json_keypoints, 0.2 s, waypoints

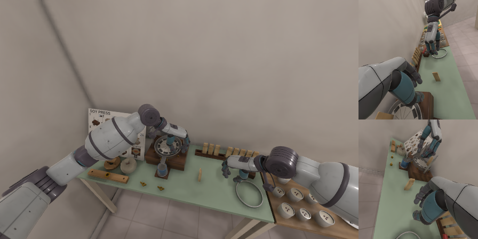R 506 -213 132, 0 0 -100, 62 79 0, 19, tips 21 38 153, 34 78 155, 9 77 155. L 588 59 203, -9 -6 -99, -36 93 -2, 25, tips 21 -35 153, 33 -80 154, 9 -80 154. Base. Head 6 38. Camera 158 10 744, 78 8 -62, 11 -99 0
{"right": {"points": [506.5, -212.7, 252.0, 494.3, -228.5, 132.1, 518.3, -197.9, 131.9], "thumb": [21.4, 38.4, 153.3], "index": [33.5, 78.0, 154.7], "middle": [8.6, 77.4, 154.6]}, "left": {"points": [598.7, 65.7, 322.8, 579.7, 79.8, 203.0, 595.8, 38.1, 203.9], "thumb": [20.8, -35.2, 153.1], "index": [33.5, -80.4, 154.3], "middle": [9.4, -80.3, 154.3]}, "base": [0.0, 0.0, 0.000], "head": [0.106, 0.667]}

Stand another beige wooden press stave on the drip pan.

{"right": {"points": [506.0, -212.9, 252.1, 493.7, -228.8, 132.1, 517.9, -197.8, 132.0], "thumb": [21.7, 38.2, 153.3], "index": [33.4, 78.7, 154.6]}, "left": {"points": [582.9, 6.5, 300.3, 564.4, 23.3, 180.8, 570.8, -20.7, 181.9], "thumb": [21.0, -35.2, 153.1], "index": [33.5, -79.9, 154.3]}, "base": [-0.2, 0.1, 0.000]}
